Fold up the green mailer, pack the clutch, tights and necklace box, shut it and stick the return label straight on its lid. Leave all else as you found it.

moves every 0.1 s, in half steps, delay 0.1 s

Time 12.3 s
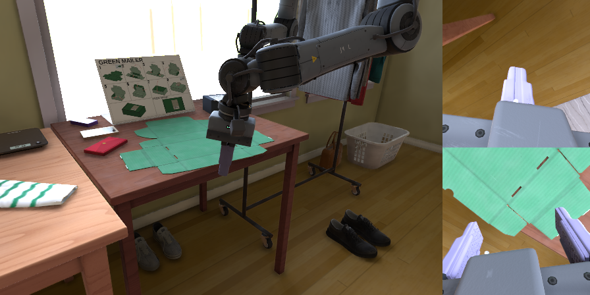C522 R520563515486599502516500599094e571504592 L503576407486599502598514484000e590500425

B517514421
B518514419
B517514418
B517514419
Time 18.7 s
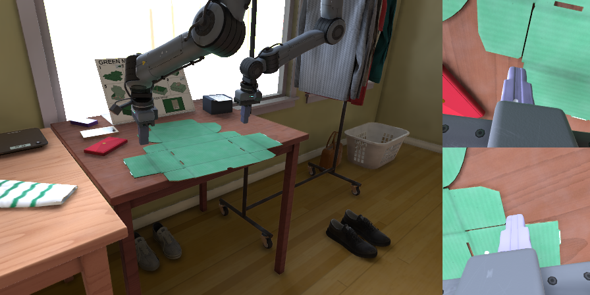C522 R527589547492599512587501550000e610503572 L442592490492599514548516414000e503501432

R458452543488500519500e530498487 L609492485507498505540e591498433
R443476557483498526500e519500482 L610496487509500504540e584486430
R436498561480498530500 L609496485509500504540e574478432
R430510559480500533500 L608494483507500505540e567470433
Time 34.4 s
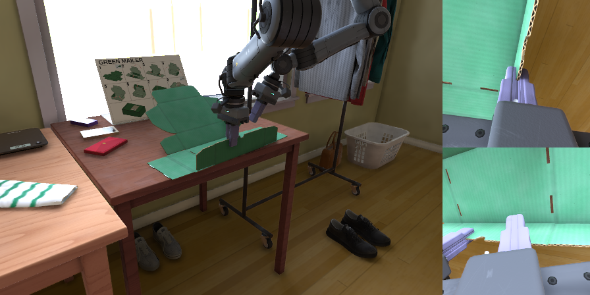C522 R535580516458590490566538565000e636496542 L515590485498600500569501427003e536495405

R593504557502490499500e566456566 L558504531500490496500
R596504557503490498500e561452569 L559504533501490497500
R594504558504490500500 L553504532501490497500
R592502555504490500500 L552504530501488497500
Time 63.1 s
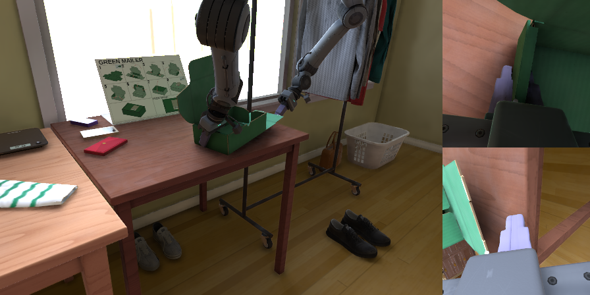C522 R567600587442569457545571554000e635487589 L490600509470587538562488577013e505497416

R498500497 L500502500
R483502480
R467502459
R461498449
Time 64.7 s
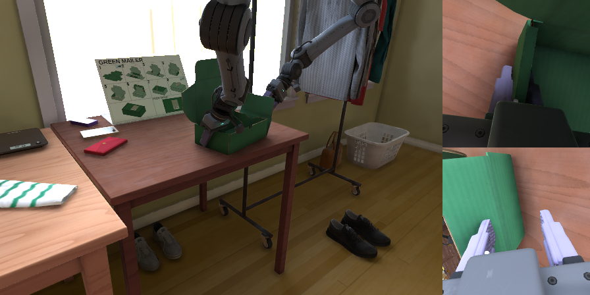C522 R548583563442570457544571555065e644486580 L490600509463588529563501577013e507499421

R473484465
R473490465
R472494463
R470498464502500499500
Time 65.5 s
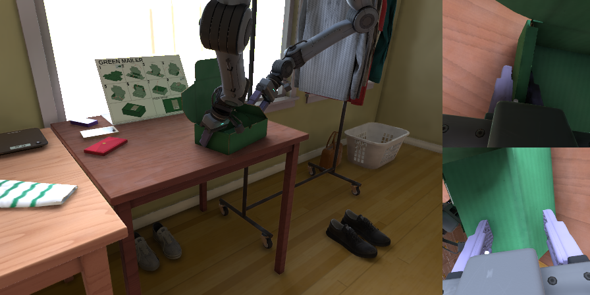C522 R535581548445574461547566558065e639491573 L490600509463588529563501578013e507499421

R488514484526500480500
R493514488528500477500
R495516491528500477500
R497516495528500477500
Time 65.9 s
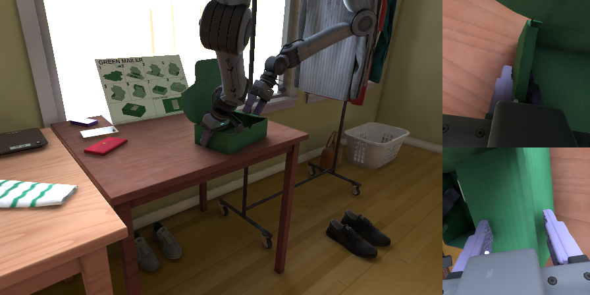C522 R533584545457587475556547569066e636495568 L490600509463588529563501578013e507499421

R498516497528500477500
R498514497530500476500
R499514498530500476500
R500514500529500478500
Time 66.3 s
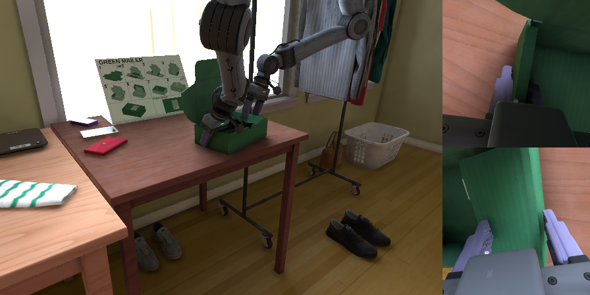C522 R532586544473596495562521576066e630498565 L490600509463588529563501578013e507499421

R500512504530500485500
R498508513530502499500
R497506523529502511500
R493514527524500514500
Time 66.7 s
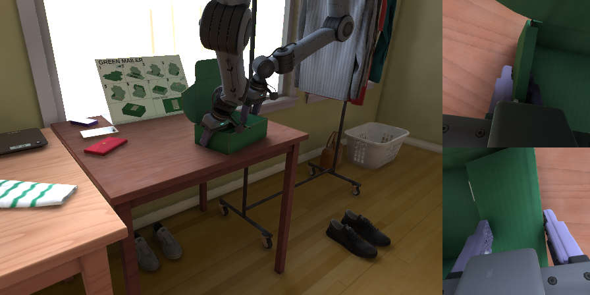C522 R532588545479596516563501578067e618501573 L490600509463588529563501578013e507499421

R487526529520500511500e455502522
R484532528518500511500e460506507
R479532528515500510500e466506497
R484534528514500508500
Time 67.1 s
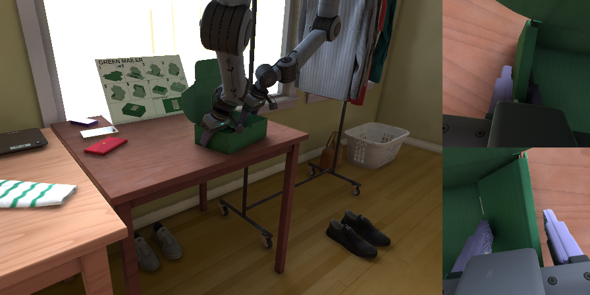C522 R529593551470591529562496578066e608501579 L490600510463588528562501578013e507500421

R488532528512500509460
R495520519507500505460
R502508511503502501460
R501504506
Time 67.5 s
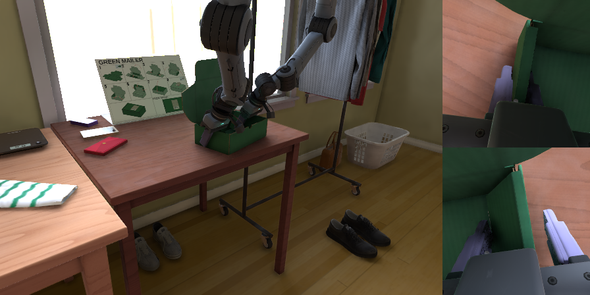C522 R527599555466587535563493578067e604502578 L490600510463588529562501578013e507499421

R504504507
R503502505502500499460
R502500503502500499460
R503500505500500500490
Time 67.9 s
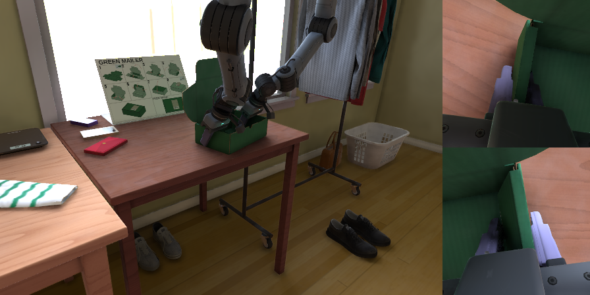C522 R527599555466587535563493578035e604502578 L490600510462588530562500578013e507500421

R505502504502500499490
R504502502506500499490
R503502501508500498490
R501504502504500500490
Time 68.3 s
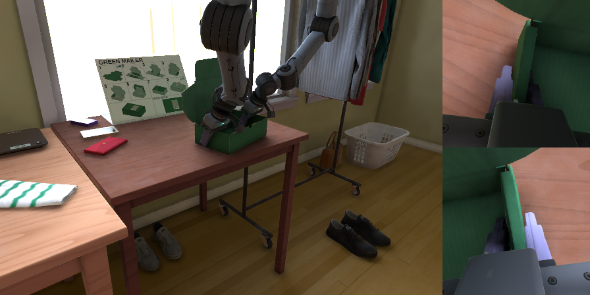C522 R527599556465588533563496578023e606501579 L490600510463588530562500578013e507499421

R500502500501500502490
R502502499501500502490
R499500498499500503490
R499500498501500502491
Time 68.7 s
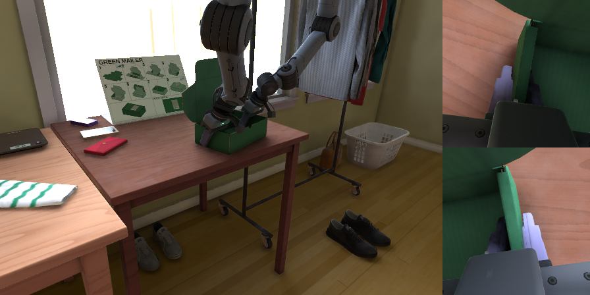C522 R528599556463588530563500577018e608501579 L490600510462588529562501578013e507499421

R498500497503500501491
R498500497503498501492
R498500497503498501492
hold
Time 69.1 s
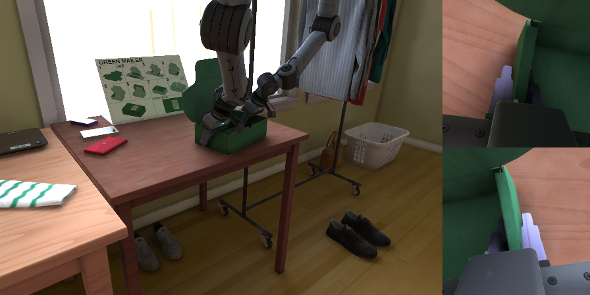C522 R528599556463588530563500577016e608501579 L490600510462588529562501578013e507499421

hold
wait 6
R499498498503500501510
R499498498504500500505
R500498500505500497500
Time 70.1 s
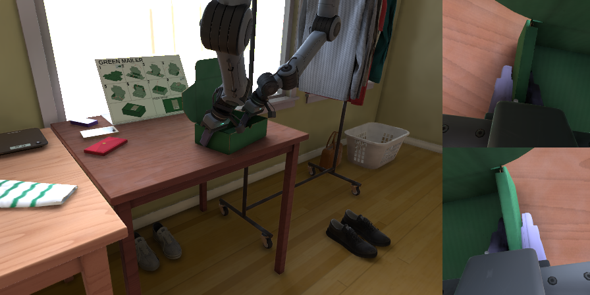C522 R528599556463588531563500577016e608501579 L490600510462588529562501578013e507499421

R500500500507500496500
hold
hold
hold
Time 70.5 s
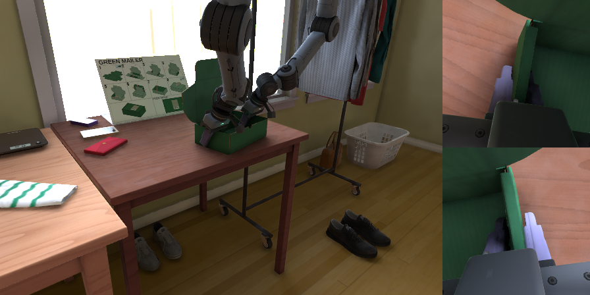C522 R528599556464588533563497578023e607501579 L490600510463588529563501578013e507499421

R501500502502500499490
R501500502502500499490
R501502502502500499491
R500502500503500498491
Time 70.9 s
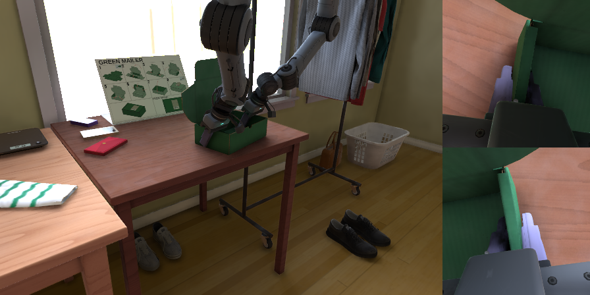C522 R528599556464588532563498578016e607501579 L490600510463588529562501578013e507499421

R500502500503500498492
R500502500503500498493
R499502498503500498493
R499500498501502502500
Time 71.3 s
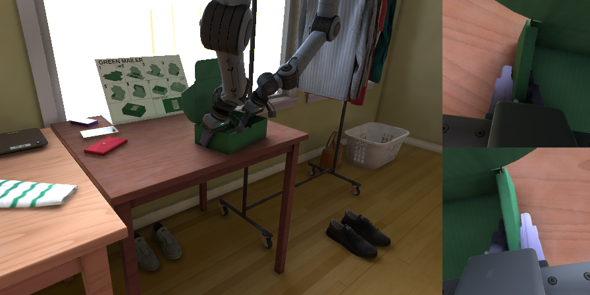C522 R528599556463588531563499578014e608501579 L490600510463588529563501578013e507499421

R499500498499502503500
hold
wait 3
R498504501500500500507
R498506501
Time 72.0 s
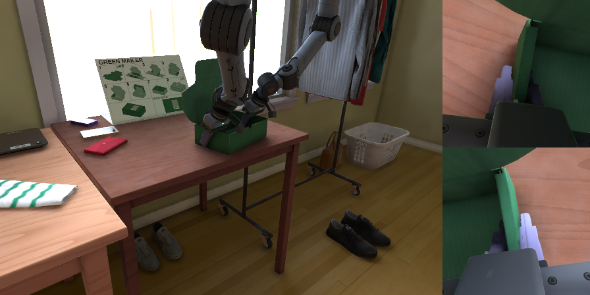C522 R528599556463587531563500578013e608501579 L490600510463588529563501578013e507499421

R499512503
R499520503 L498500501
R501528502
R501532502501500502507
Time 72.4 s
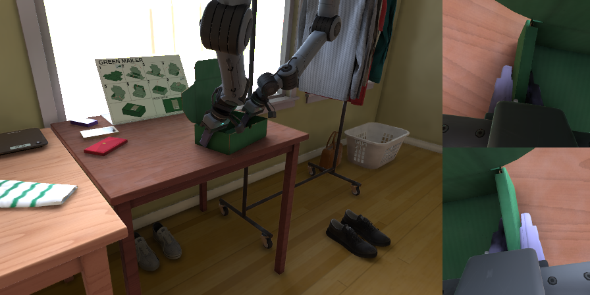C522 R528599556463588530563500578014e608501579 L490600509463589528563501578013e507499421

hold
hold
hold
R499518503503500505516 L498498501503502505517
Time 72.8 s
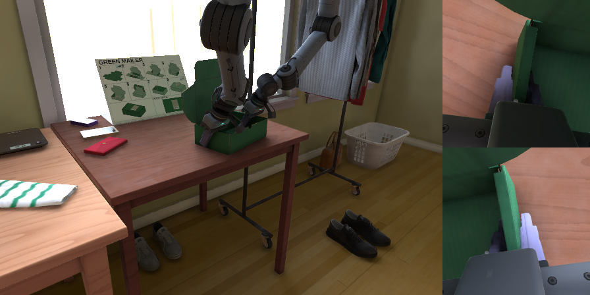C522 R528600556464588529563500578014e608501579 L490600509463589528563501578013e507499421

R498510501 L497496499504502502500
R497500502 L496494498
R497494502 L496494498
R498496501e490500503 L496496498
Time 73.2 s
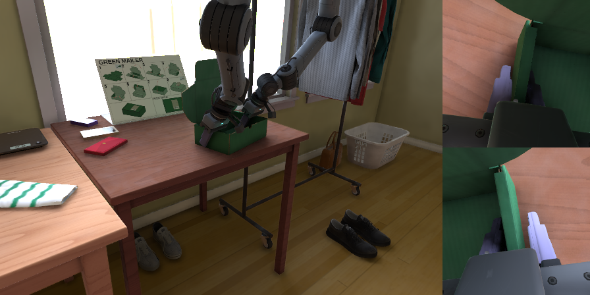C522 R528600556463588529563500578030e609501579 L490599509463588529563500578023e507499420

R498498501 L497498499503500501500
hold
hold
hold
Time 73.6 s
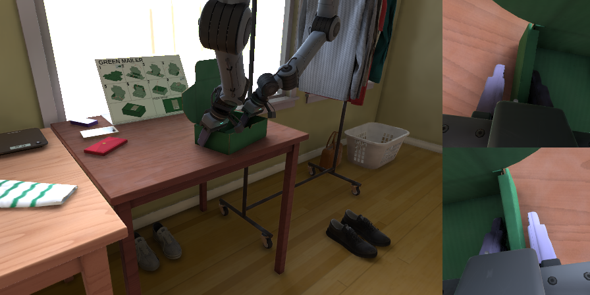C522 R527599556462587530563500578030e608501580 L489599509463588531563500578030e506499420

hold
R506476494499500498500 L509466492497500499500
R513452490497500495500 L520428483495500496500e482478457
R519442484496500493500 L526414473493500492500e477470449
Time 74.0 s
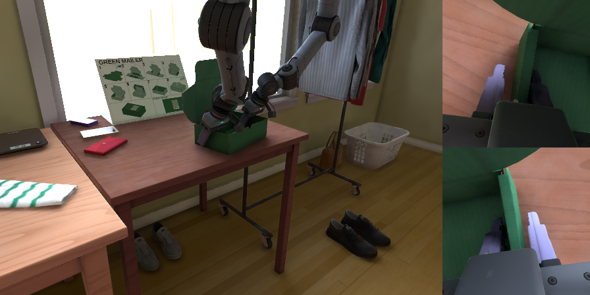C522 R528597556462587530563500578030e609500581 L490596508463588530563500578030e506498418

R521440485497500495500 L519414466492500491540
R524438486497500495500 L496430449496500493540
R528438488499500498500 L468452433498500497540
R532442500506500510500 L450466423497500499540
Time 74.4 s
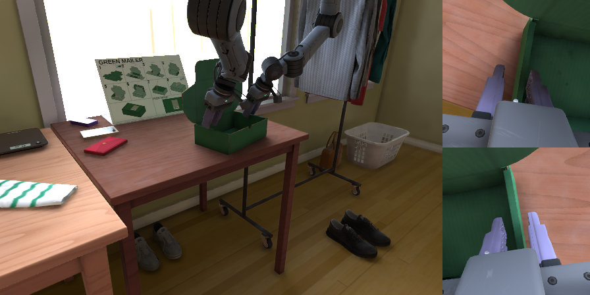C522 R533584553466590528563500578030e612497586 L493578500468591526563500578030e502490405

R541446515514500520500 L445474421500502500540e470432437
R548450527520500523500e518496499 L446482420499504498540e464426442
R551452528520500523500e550496482 L446486416496506498528e464424449
R554454529517500518500e573486483 L450492414494512497500e464424458
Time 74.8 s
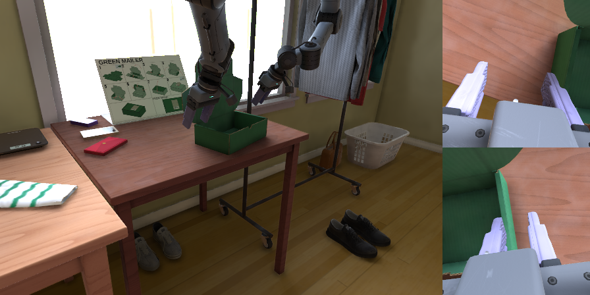C522 R541571555456583534562501578030e615495590 L482572483469592526564500577070e496476391

R554454529513498514500e580474490 L455500411491518496500e464422466
R553456527508498509500e578464499 L456506405488524495500
R554458524506498506500e575458505 L459512401486530492500
R551460524504496502500e570452508 L462518399485534490500
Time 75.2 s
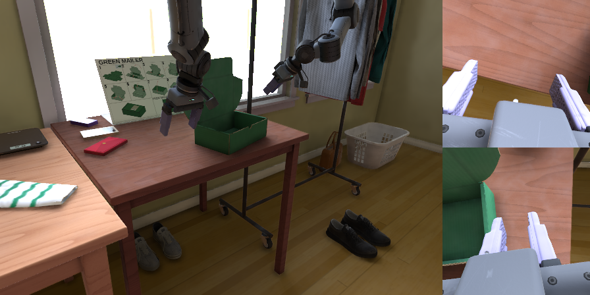C522 R553561560448575540561500579030e631489588 L472572463475594523574503568094e488459383

R550460522500496500500e565446513 L464522398483536491500
R552460521499496498500e561440518 L464524398481538490500
R552460521499494498500e557436518 L467524399481538490500
R553460523499494498500e552430521 L466524397481538490500
